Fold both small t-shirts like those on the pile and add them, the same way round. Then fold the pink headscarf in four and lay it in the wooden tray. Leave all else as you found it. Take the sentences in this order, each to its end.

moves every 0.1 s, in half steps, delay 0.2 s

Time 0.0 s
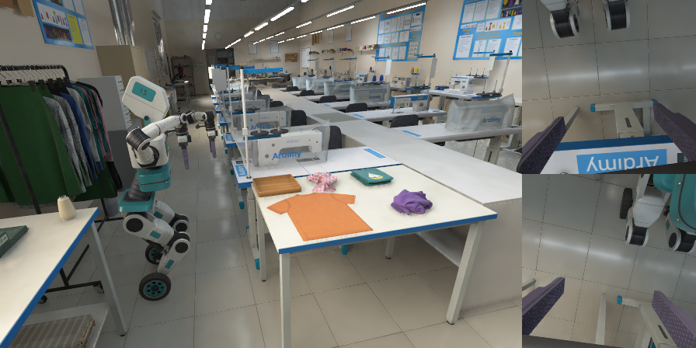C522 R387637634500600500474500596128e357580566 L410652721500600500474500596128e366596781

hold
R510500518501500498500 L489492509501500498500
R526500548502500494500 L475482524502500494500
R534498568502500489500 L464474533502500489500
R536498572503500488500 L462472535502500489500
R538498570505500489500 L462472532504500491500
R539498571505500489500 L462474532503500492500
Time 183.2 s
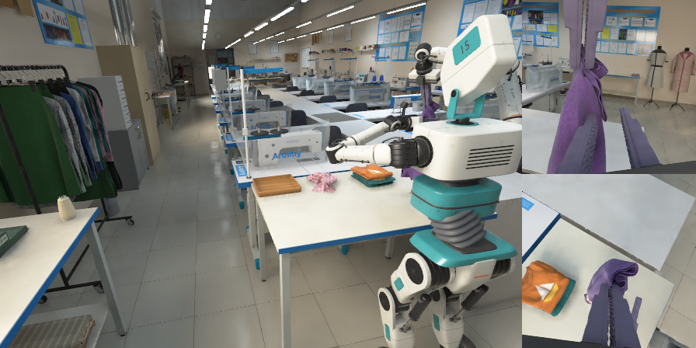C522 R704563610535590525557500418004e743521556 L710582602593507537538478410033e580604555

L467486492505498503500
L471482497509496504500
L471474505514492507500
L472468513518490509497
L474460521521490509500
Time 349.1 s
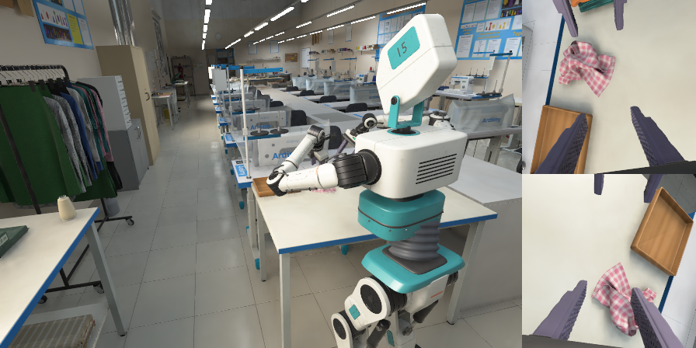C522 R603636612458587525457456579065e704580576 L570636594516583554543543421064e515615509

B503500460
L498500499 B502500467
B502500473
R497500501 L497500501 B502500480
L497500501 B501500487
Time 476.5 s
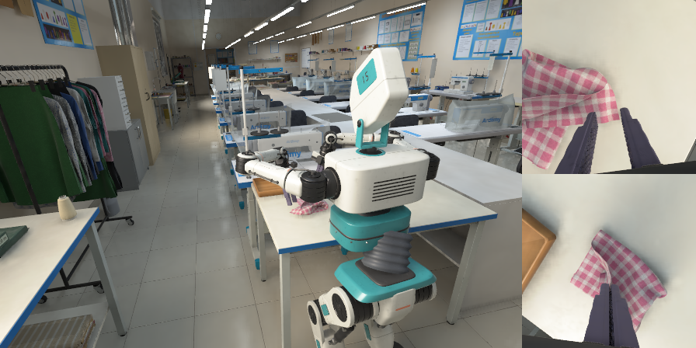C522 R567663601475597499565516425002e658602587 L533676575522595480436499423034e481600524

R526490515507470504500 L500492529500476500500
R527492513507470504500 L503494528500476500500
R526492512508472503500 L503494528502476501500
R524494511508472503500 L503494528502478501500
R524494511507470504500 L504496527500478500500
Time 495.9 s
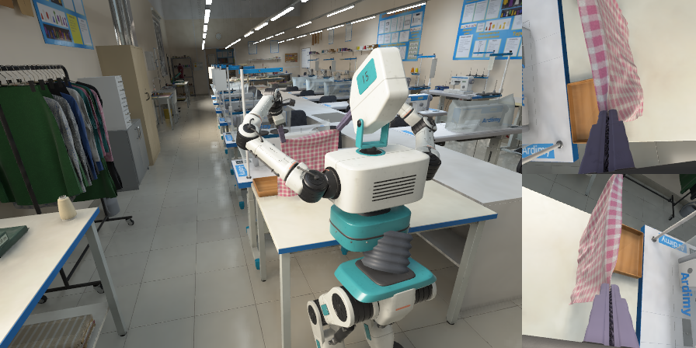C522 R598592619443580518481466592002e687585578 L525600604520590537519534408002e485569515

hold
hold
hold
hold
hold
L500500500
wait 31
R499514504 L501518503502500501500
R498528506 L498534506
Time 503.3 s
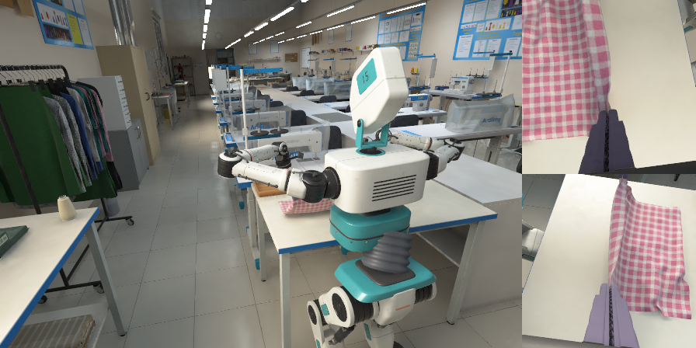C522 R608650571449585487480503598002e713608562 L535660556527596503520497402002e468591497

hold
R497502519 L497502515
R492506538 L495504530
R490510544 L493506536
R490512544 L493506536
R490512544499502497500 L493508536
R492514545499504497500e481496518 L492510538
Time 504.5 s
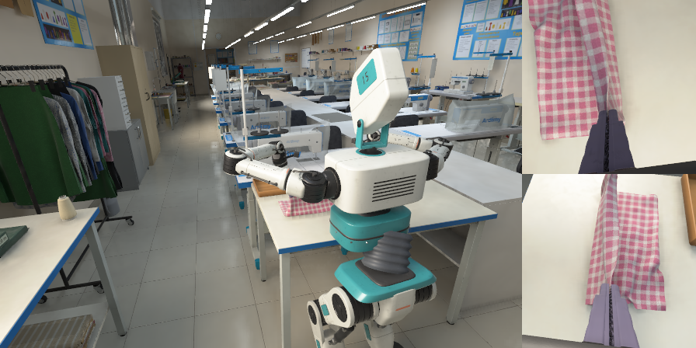C522 R604655590452587490486504599002e705609570 L532663572528596502520496402002e472593508

R490526544501516491500 L493520536
R491528539500514493500 L494522532
R492532538500512493500 L495524530
R493534536502512494500 L493526529
R494536534501510496500 L493526529
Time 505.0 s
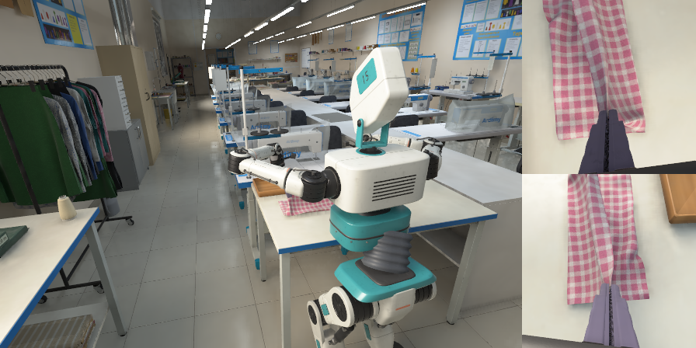C522 R601663603458591495500506600002e697610575 L530669582528596501520496402002e475595515

R494538532501510496500 L495528526500498500500
R495536530502510494500 L495526523
R495532526502510494500 L494524520
R496530521501510496500 L495522518
R497528519499508497500 L497520515
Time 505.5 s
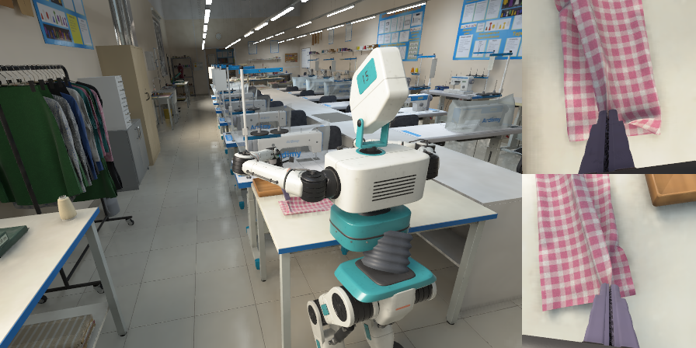C522 R599672612463593499510505599002e691613578 L528676589528596501521495402002e479599520

R496526517499508497500 L498518513
R498524513499508497500 L497516512
R500522512499508497500 L498516511
R499520509501506498500 L497516508
R498518506502506497500 L498512506
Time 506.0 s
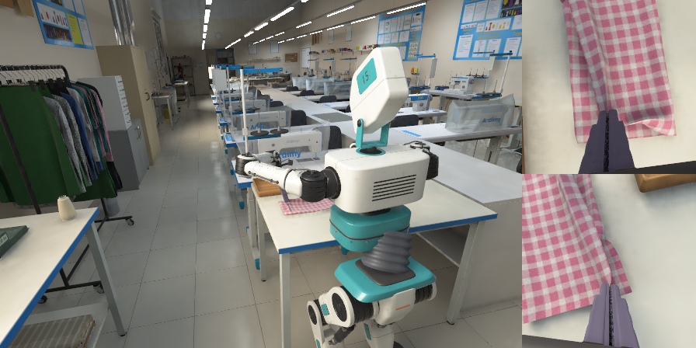C522 R598680617466594501518505598002e687616580 L527682593528596502521495402002e481602524

R499510504 L498506503
hold
R500500500
hold
R500500500500500500510 L500500500500500500510
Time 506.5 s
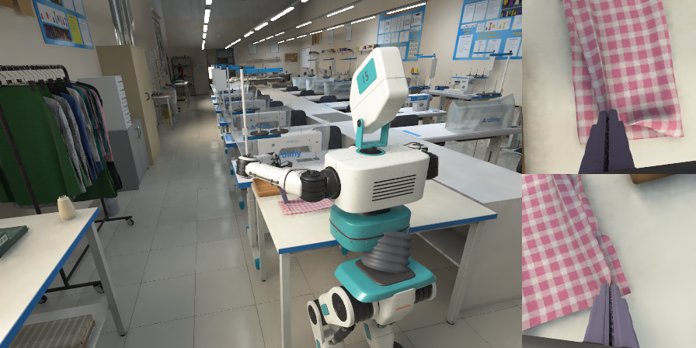C522 R598684618468595503522504597002e686617581 L527684595528596502521496402002e482604525

R501500503500500500507 L499500502500500500507
R503500507500500500512 L497500505499500502514
R503500507 L497500508
R503500507500502500510 L497500508500500500523
R501500506e500500500 L498500506e506494506
R499500504500500500515e495492504 L498500506500500500507
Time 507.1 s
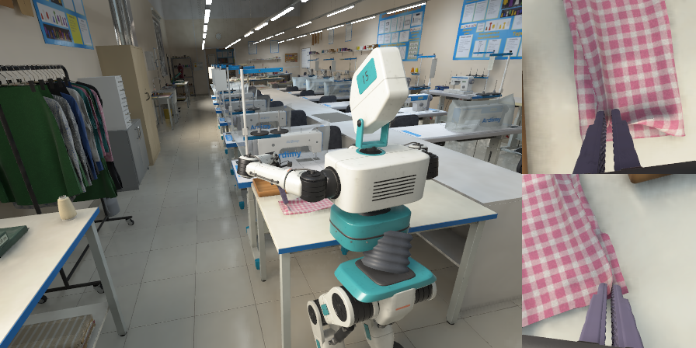C522 R598684619467594503522504597007e686617581 L526684596528596501521495402021e483604526

R499500504e496496502 L497498508
R499498504500500500506e496498502 L497498505500500500504
R501492503e500500500 L497494505
R501484503500500500505e499494502 L498484506500500500504
R501474503 L498472506
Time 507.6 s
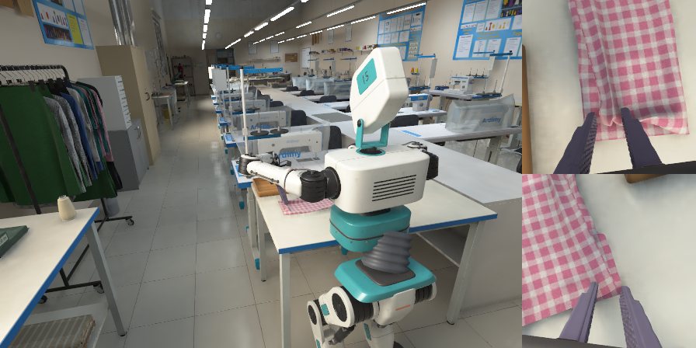C522 R598684621468595503523504597032e685616581 L525684597528596501521495402036e484603527

R499466502500500500506 L498466503500500500504
R499458502 L498460503
R500458500 L501458503
R500474500 L502474501
R500492500 L500492500
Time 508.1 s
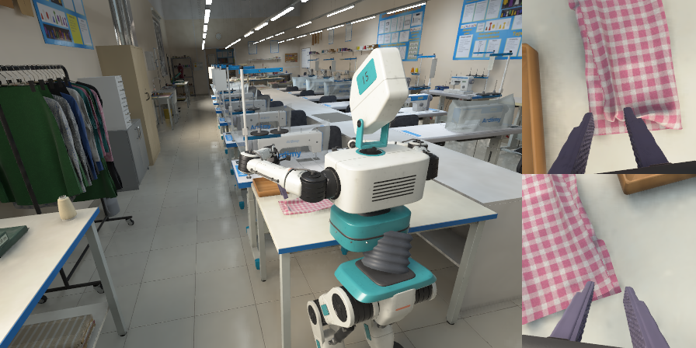C522 R598675621467594504523504597043e685613581 L525675599528596502521495402044e484600527

hold
hold
R476504489501492503500 L504502498502502501496
R452506478501484503496 L507506497501502503493
R445508474502480504500 L507508497501500503500
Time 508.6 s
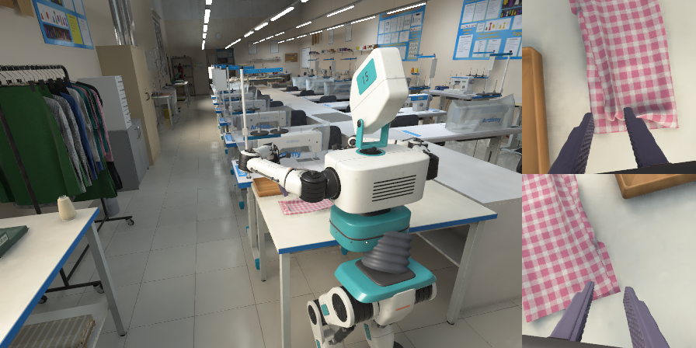C522 R598673621467594503522504597043e685612582 L525673599528596501521496402044e484599527

R447508475502480504494 L508508496502500504500
R448508473502482504500 L508508496502500504495
R445506474502482504500 L507508497501500503493
R445506474502482504500 L508508496499500504500
R445506474502482504497 L508508496501500506497
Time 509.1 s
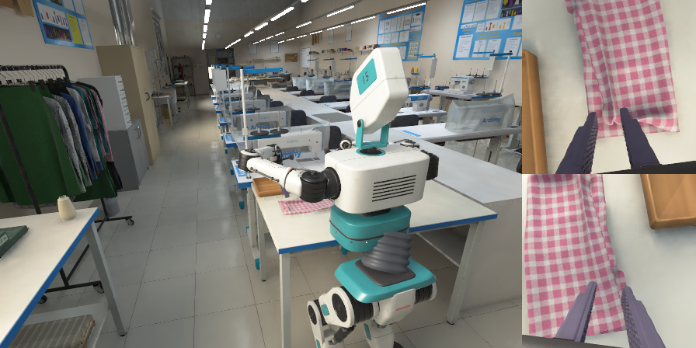C522 R584674615464593499506503600037e677614584 L527675598525597503520498402033e484598527

R445506474502480504500 L507506497502500504500
R447506475502480504500 L507508497501500503496
R448506473501482506500 L508508496501500503500
R452506475501484506500 L508508496502500504500
R469504485501490503500 L504504498
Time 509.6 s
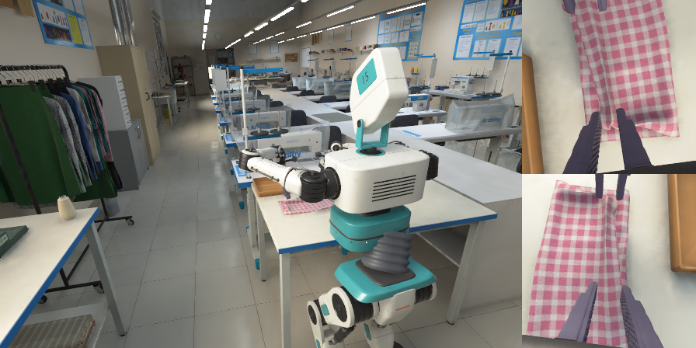C522 R569676607462592494487501599034e666616586 L529677597521598503520499402023e484598527

R489500495502496501497
hold
R502500501
hold
hold
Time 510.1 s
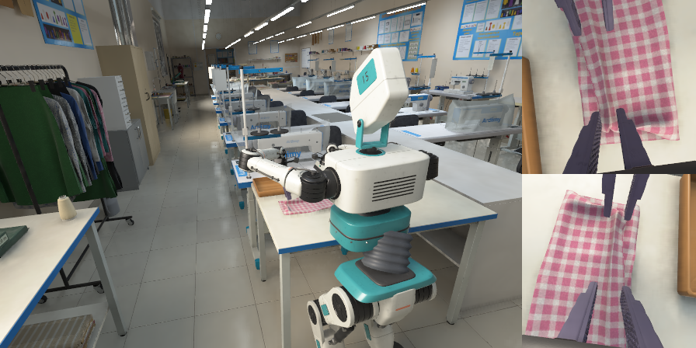C522 R562677604460591492479500598032e661617587 L530678596519598504520500402023e484598527

hold
R501510498 L501508498
R501518498 L499518497
R501522498 L499522497
R501522496 L501520496
R501514498
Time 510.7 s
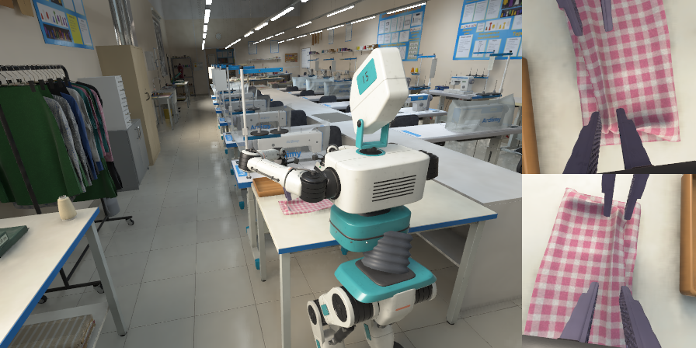C522 R562679604460591492479500598031e661618586 L530680596520598504520500402023e484599527

R500504500 L500504500
hold
L500500500
R500502500 L500502500
R500512500 L500512500
R500524500 L500518500
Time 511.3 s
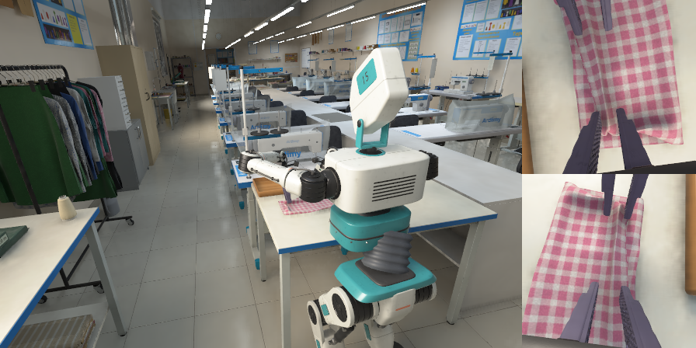C522 R563682603460591492479500598031e661620586 L530683596520598504520500402023e484600527

R500522500
R500512500 L500500500
R500508500 L500498500
R500508500 L500502500
R500508500 L500506500
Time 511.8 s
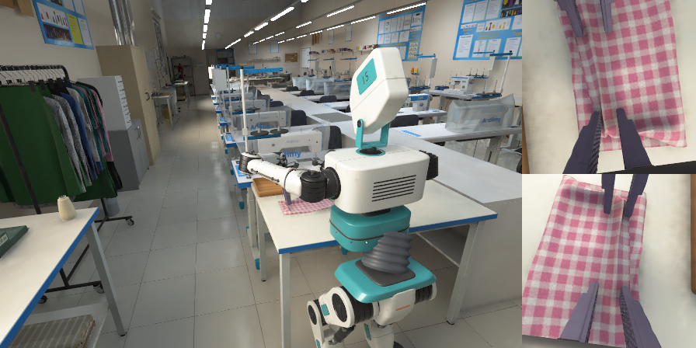C522 R563686603460591491479500598031e661622586 L530685596520598504520500402023e484601527

R500510500498502499503 L500506500500500500505
L499506502
L499508502
hold
R502508501
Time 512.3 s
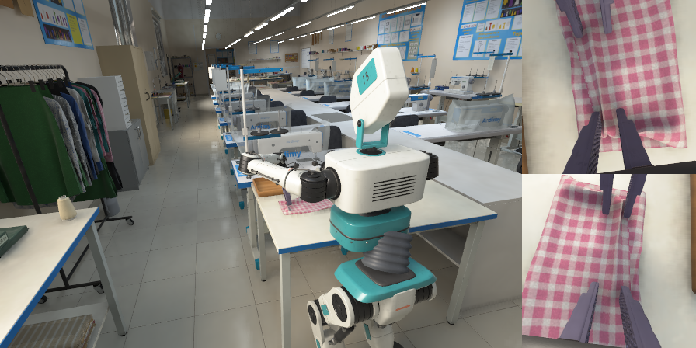C522 R562687603460591492480500598034e661622586 L530686596520598504520500402023e484602527

L500504500
hold
hold
L499504502
L499506502
hold
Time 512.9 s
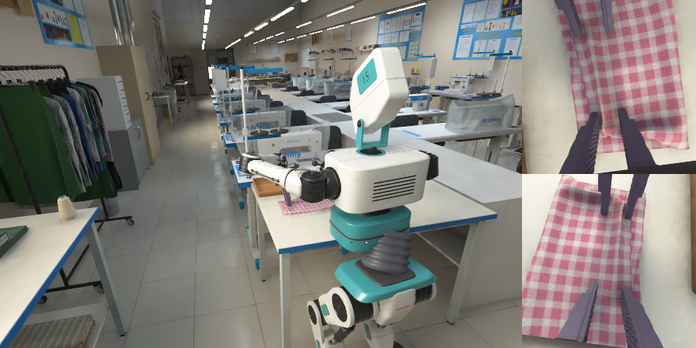C522 R562687603460591492480500598034e661622586 L530687596520598505520500402028e484602527

hold
R502510501
hold
hold
hold
hold
hold
R502508501
hold
hold
hold
R502510501
hold
hold
hold
hold
R502508501 L500506500
hold
hold
R502510501
hold
hold
hold
hold
hold
R502508501
hold
hold
R502510501
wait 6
R503508499
hold
R502510501
hold
R502510501501500498503 L500504500498500499504
L499504502
R501510503498500499505 L498504503498500499509
L498504506
R502508501 L498504506500500500513
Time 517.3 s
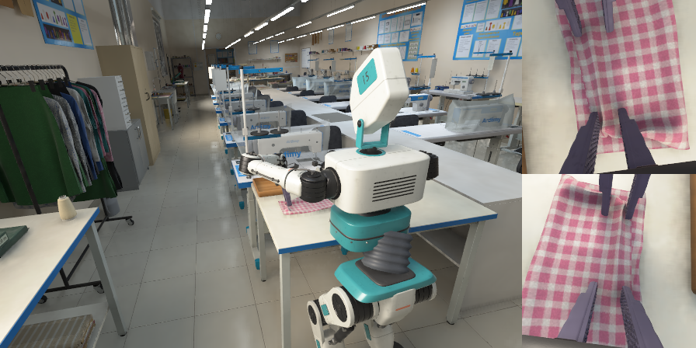C522 R562687603460591492480499598037e661622586 L530687596520598504520500402028e485602528

R501510503 L498504506
R501510503501500498505 L498502506500500500505
R502510504 L498502506
R502510504498500499503 L498504506500500500504
R502510504 L498504506
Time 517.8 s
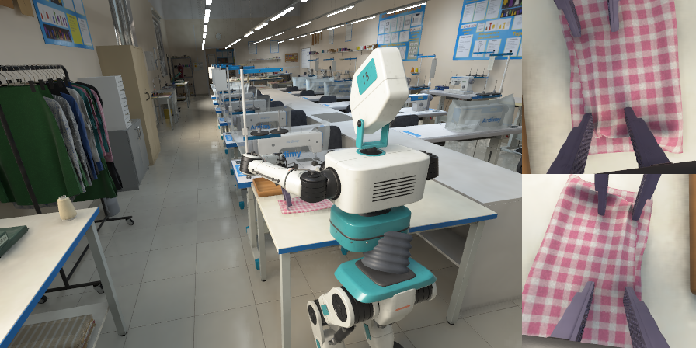C522 R562687604460591492480500598043e660622586 L530687597520598504520500402045e485603528

R502510504 L499504504
L499506504
R502510504 L499506504
hold
hold
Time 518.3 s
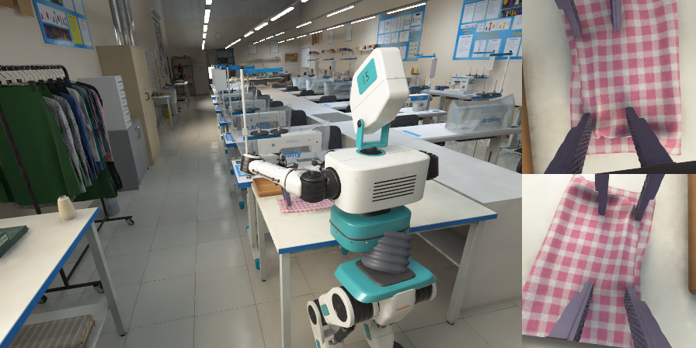C522 R562687604460591492480500598046e660622586 L529687598520598505521500402049e486603529

R502510501
hold
R502506501499500497497 L499502502497500501497
R502490501 L499484502
R502472501 L500466500500500500494
R500464500499504502500 L502464501503504499500
R500472500501508503500 L500474500503508499500
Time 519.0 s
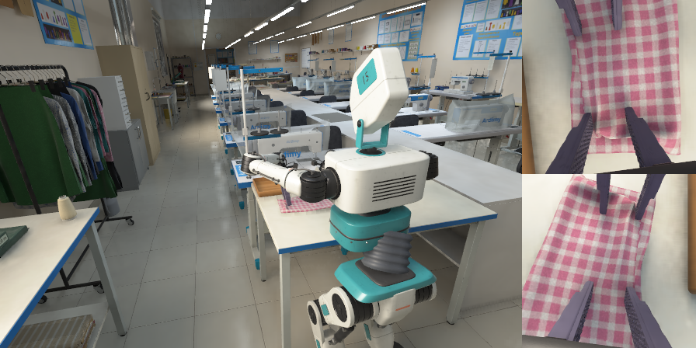C522 R562686605461592491480500598043e660622586 L529686599519598504520499402046e486602529

R501482503502518501500 L500488500506518499500
R499488502502528504500 L502496501509528497500
R498492499502532504500 L499500502512532496500
R498494499502534504500 L497502501512532496500
R499494497502534504500 L497502501511532498500
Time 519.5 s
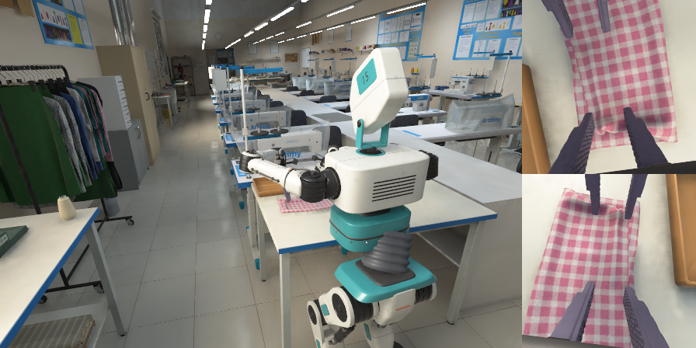C522 R562679605458591498493499600043e663619586 L529680599521598506507504400043e485601527

R502494494502532504500 L497500501513532499497
R503494492502532504500 L497500501514532497500
R501494491501534503500 L493500500512532496500
R499494490501534503500 L493500500511530498500
R500494488502532504500 L494500498511530498500
